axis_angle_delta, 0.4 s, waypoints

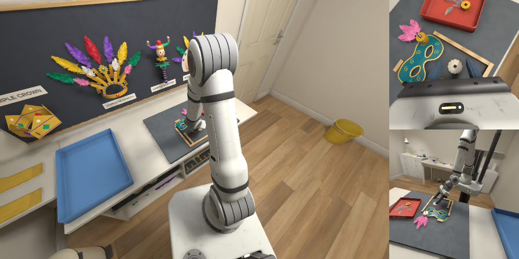R 552 -38 62, 53 -33 -78, -53 -85 0, 58. Camera -1 132 708, 62 -15 -77, -24 -97 0

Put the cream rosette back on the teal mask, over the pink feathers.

position: 0.0 -0.1 -2.6; rotation: -0.39 -0.31 -0.87 0.3
